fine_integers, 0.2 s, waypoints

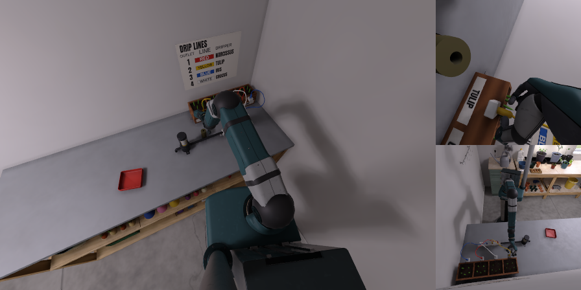R 756 192 983, 79 -34 -51, 42 91 5, 17, tips 16 23 107, 17 68 108, 7 43 67. Base. Camera 8 166 1742, 52 -6 -85, -10 -99 0
75617,19197,98290,4840,20604,-2053,1720,1613,2350,10718,1748,6797,10776,659,4343,6683,0,0,0

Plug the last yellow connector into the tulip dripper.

72824,19216,99574,4752,20619,-1995,1407,1685,2623,10635,1715,6797,10787,659,4354,7274,0,1,-4
